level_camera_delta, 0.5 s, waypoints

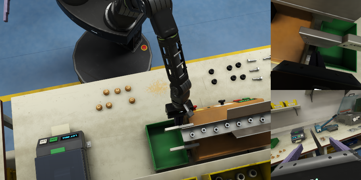R -612 1056 699, -2 28 -96, -100 -4 0, 110. L 210 1272 274, 9 90 -42, -98 0 -21, 4. Camera 1337, 1 94 33, 100 -1 0

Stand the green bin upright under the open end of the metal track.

R500500500500500500500 L500503500500500500518
